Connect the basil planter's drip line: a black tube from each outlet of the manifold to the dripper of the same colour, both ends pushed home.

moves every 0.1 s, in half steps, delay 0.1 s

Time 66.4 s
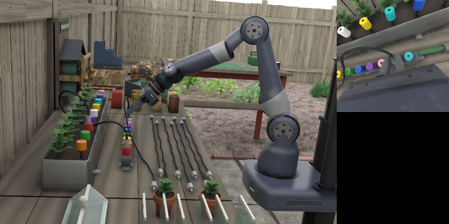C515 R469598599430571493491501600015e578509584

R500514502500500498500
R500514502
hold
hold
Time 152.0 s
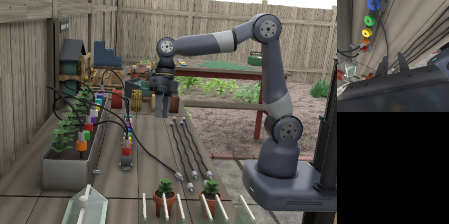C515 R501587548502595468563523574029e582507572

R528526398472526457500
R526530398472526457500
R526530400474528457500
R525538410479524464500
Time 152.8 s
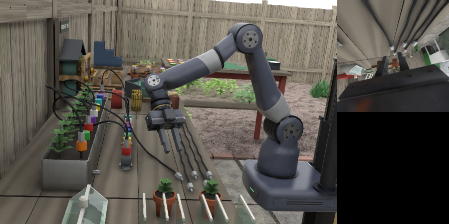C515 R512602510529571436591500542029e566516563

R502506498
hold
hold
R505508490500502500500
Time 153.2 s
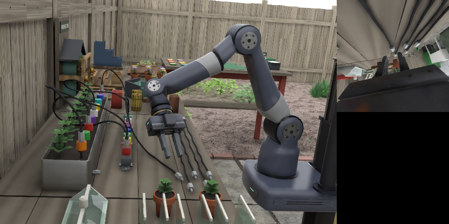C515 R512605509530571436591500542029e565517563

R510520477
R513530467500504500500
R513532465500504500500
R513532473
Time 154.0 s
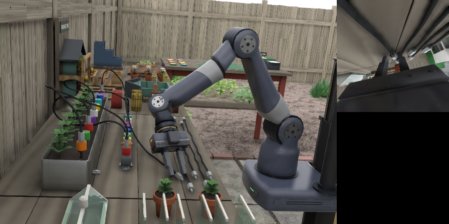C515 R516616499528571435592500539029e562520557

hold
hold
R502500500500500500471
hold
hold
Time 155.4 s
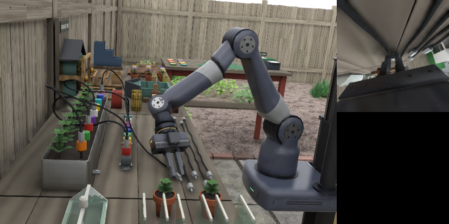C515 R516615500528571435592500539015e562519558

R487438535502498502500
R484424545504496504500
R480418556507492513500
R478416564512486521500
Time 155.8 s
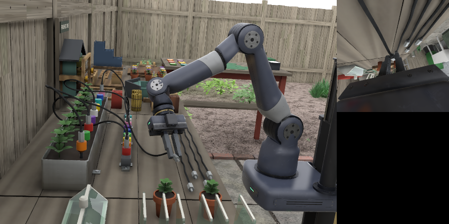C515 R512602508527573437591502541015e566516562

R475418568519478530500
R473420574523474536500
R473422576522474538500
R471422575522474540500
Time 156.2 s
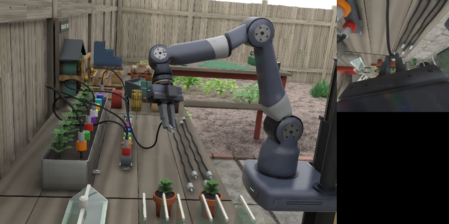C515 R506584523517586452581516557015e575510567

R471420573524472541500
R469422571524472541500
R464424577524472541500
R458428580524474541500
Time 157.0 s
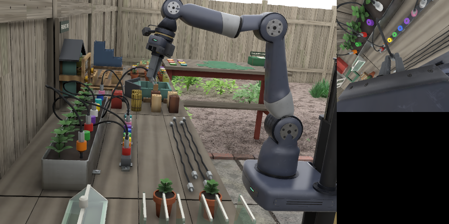C515 R487553558473595484535526590015e588505572

R412476600522476538500
R408484600521478536500
R408490596519478534500
R408492596519478534500
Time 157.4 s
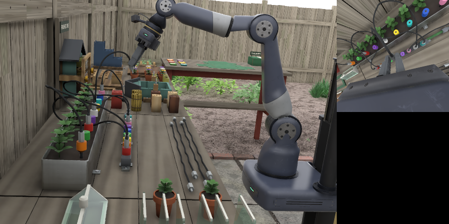C515 R468548580450586491511516598015e582507576

R409496592517480534500
R411504586517480532500
R430530561512486523500
R448558537507492515500
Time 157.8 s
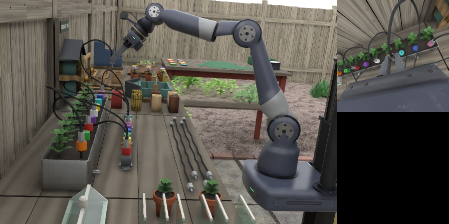C515 R447550601432573493493503600015e570513585

R464572515
R478574504
R484574498500500502500
R484570496
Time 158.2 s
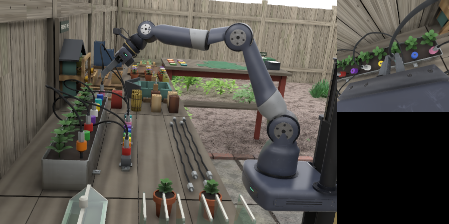C515 R441566603430571493491501600015e565517586

R488558497
R492542499
R496520500
R500506500
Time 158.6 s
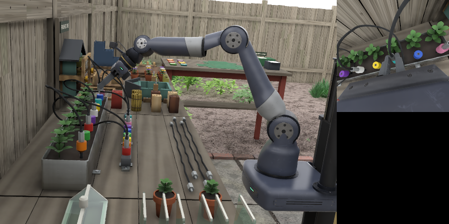C515 R439576602430571493491501600015e562519586

R502500500
hold
hold
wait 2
R500504500
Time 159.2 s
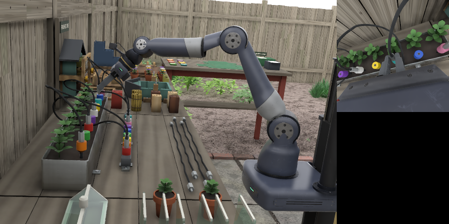C515 R439576602430571493491501600015e561519587

R500510502
R500514502
R500512502
R502510500
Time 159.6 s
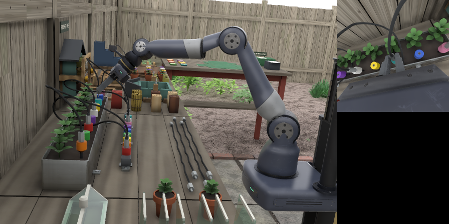C515 R438579602430571493491501600015e560520587

R502510500
R502508500
R502510500
R502510500
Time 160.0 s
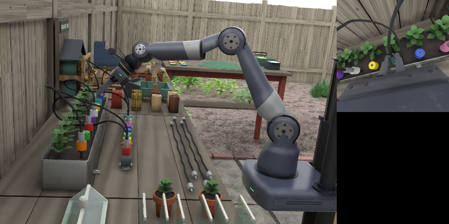C515 R438581602430571493491501600015e560520587

R502514500500500498500
hold
R502512500
hold
hold
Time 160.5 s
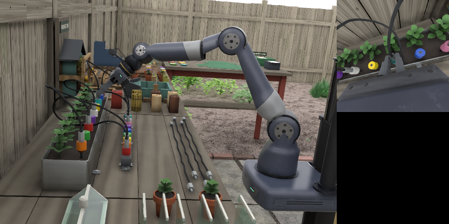C515 R438581602429570493491501600015e560520587

R502518500501500494500
R500526500501500492500
R500534500499500490500
R500538500499500490500
R500546500501500490500
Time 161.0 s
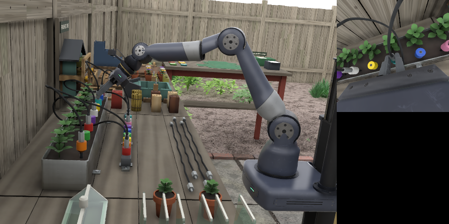C515 R438582602430571493491501600015e559520587

R500552500501500488500
R500560500501500486500
R498566500500500484500
R498560500500500484500
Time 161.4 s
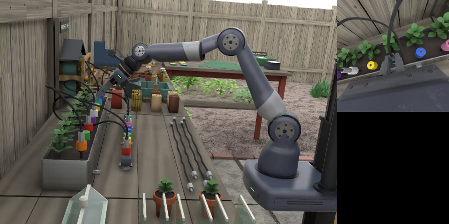C515 R438584602431572494491500600015e558521587

R500556502
R500546500499500488500
R500532500499500492500
R502518500499500494500
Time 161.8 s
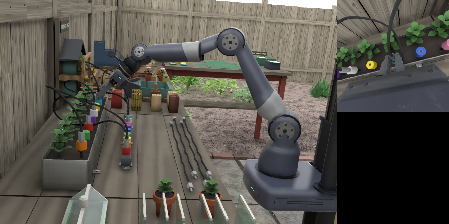C515 R438584602431572494492500600015e559521587

R502506500498500498500
R502500502498500500500
R502496502
R502494500500500500500
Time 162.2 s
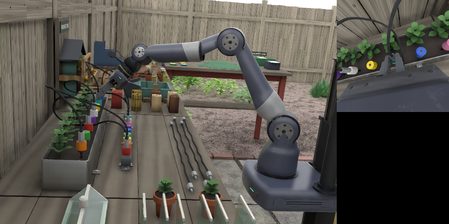C515 R438584602431572493491501600015e559521587

hold
hold
R502496502500500502514
R502498502
hold
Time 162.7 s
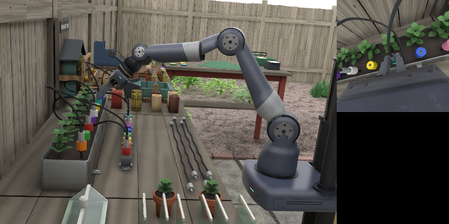C515 R438583602430571493491501600022e559520587

R504500500
R508498501
R514494501
R528486503
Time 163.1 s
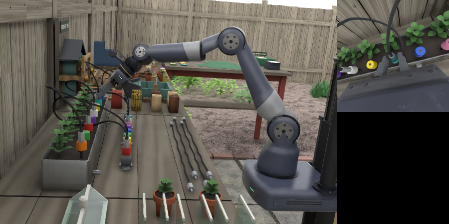C515 R439583603430571493491501600029e560520587

R542476504
R556460505
R564448506
R568424507
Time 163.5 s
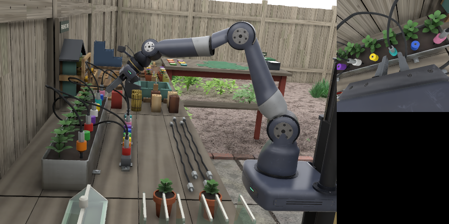C515 R450575604430571493491501600029e571513586

R566410506502496498500
R567428509513486489500
R567458509526476478500
R561486510533472473500
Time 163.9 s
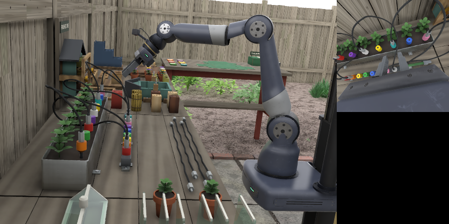C515 R463561605434575494484495599029e582508584

R555506509533470471500
R549518509533470471500
R547520509533470473500
R547522509533470473500
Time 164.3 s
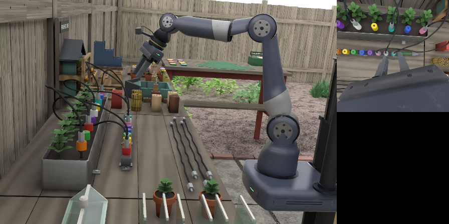C515 R475562607452588501460477589029e584507583

R547524511533470473500
R547526511533470471500
R547528511533470471500
R547532511533470473500
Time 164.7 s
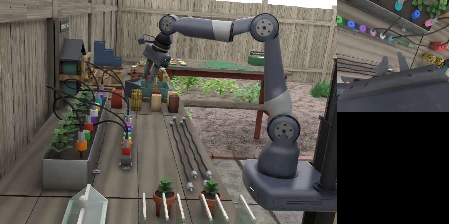C515 R486568609472594517433468566029e586506580

R547536509533470473500
R545540508533470473500
R545542508533470473500
R545546508533470473500
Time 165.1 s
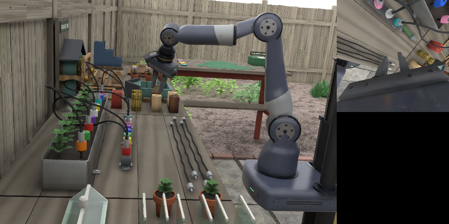C515 R496577611485592536413470540029e588506578

R546548506533470473500
R544548506533470473500
R543548508533472473500
R541550508533472473500
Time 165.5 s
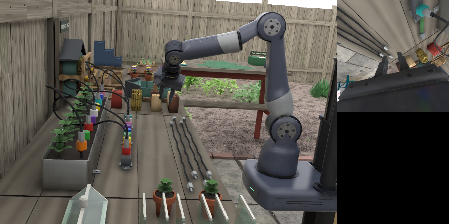C515 R505586612492584553403481516029e588505576

R539552510531472475500
R531556515524476478500
R520558520518484484500
R510546517509492493500
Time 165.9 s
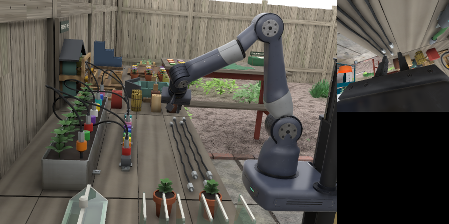C515 R512600615494572570400499493029e584507574

R505530515504498498500
R501512508
R500504502
hold
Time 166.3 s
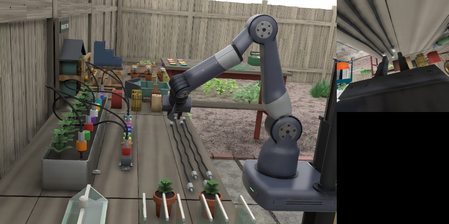C515 R513604617494570571400500492029e581508575

hold
R496510518500498500500
R493522535
R490530545500498500500
R490532545500498502500
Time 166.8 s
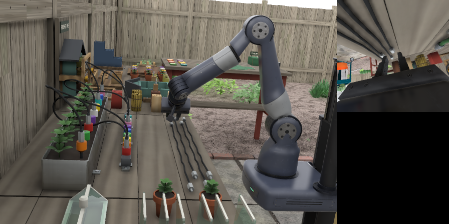C515 R511609623494571571400500491029e577509577

R493530533500498502500
R496528520
R495516508
R494504501
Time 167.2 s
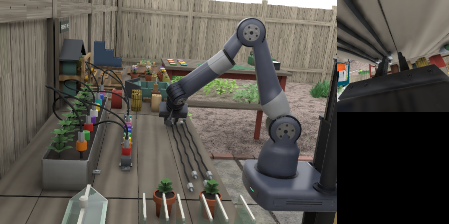C515 R510614628493571570401500490029e573511579

R496504500
R500506500
R500506500
R500506500
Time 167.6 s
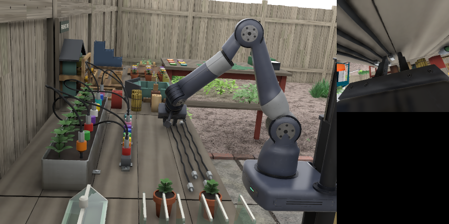C515 R509615628492571570401500490029e572512579

hold
hold
R502502500498500500471
hold
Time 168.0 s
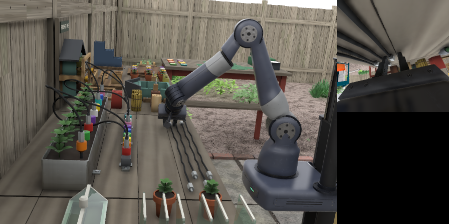C515 R509616628493571570401500490026e571512579

hold
hold
hold
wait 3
R501480494
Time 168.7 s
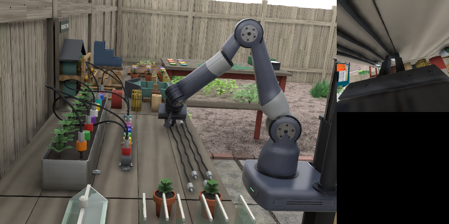C515 R509616628493571570401500490015e571512579

R499456486
R499438474493506505500
R494430463485512511500
R488440457476518516500
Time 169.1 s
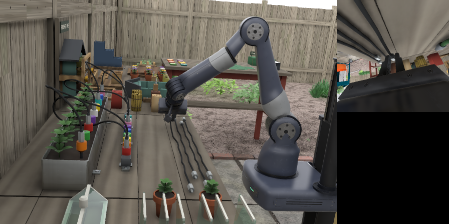C515 R509605624493573568400497493015e580508577

R482458456470524521500
R478472456465526525500
R476480457463526525500
R474484457463528525500
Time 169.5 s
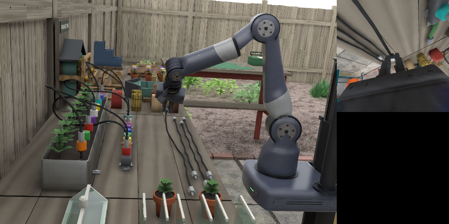C515 R505597615491584554402483510015e584506577

R472488457463530525500
R472488455463530527500
R472486457463528527500
R470486457463528527500
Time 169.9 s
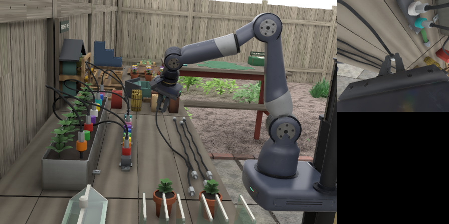C515 R499594606484593532412472538015e586506577

R470486457463528527500
R470484457461530526500
R470484457461530526500
R470482459463528527500
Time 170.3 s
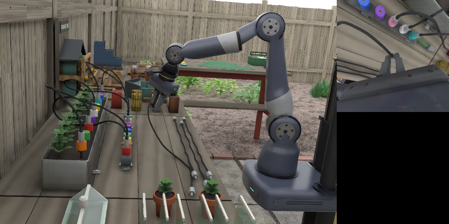C515 R492591596469595511430470564015e589505578

R470482459463528527500
R470482459463528525500
R470482461463528525500
R467486463465526525500
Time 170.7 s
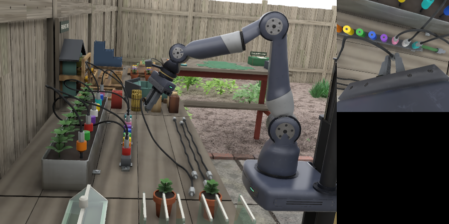C515 R484587586449586492454481587015e592504578

R463494462467526525500
R457510466472524521500
R453522469476518518500
R460530478485510511500
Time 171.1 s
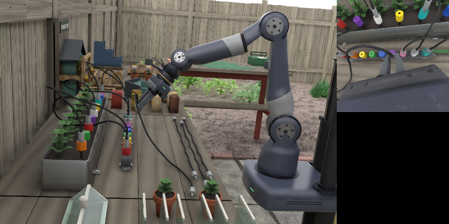C515 R476588578433573485474496597015e588505577

R473528489
R486516497
R496506500
hold
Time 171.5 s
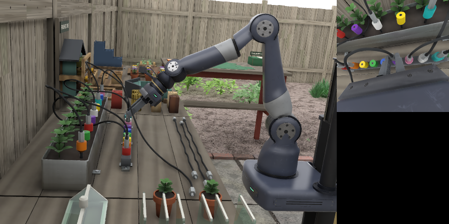C515 R470593576431570484477499597015e583507577

hold
hold
R502504502498500500500
R502510504498502500500
R502514504
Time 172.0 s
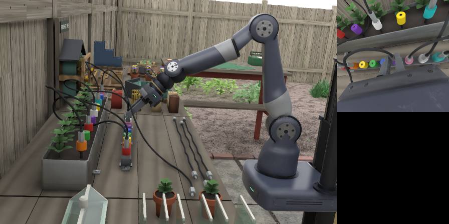C515 R470593576431570484477500597015e583507578

R502514502
R502512502
R502512502
R500510500
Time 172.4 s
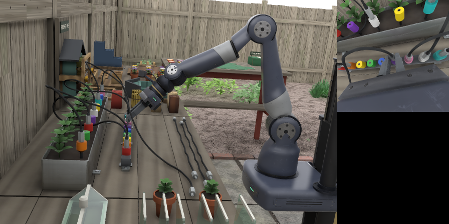C515 R470597576431570484478500597015e581508578

R500510500
R500514500500500498500
R500516502
hold
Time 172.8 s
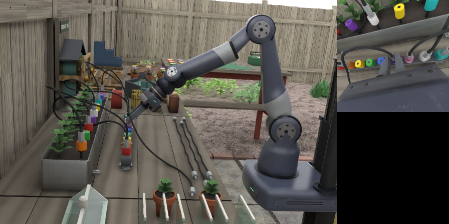C515 R471598576431570484478500597015e580508578

hold
hold
R498516502502500496500
R498522502503500494500
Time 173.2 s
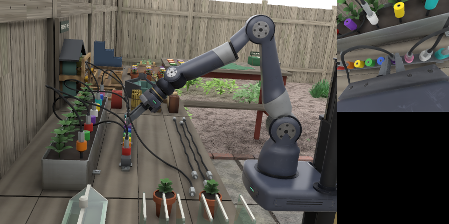C515 R471599576431570484478500597015e580508578

R498528502501500494500
R498534502501500492500
R498540502
R498546502503500490500
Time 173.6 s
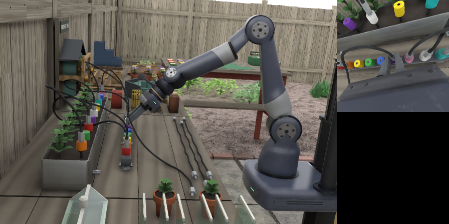C515 R471599576432571484478501597015e579508578

R496550502503500488500
R496550502503500488500
R496552502
R498550502
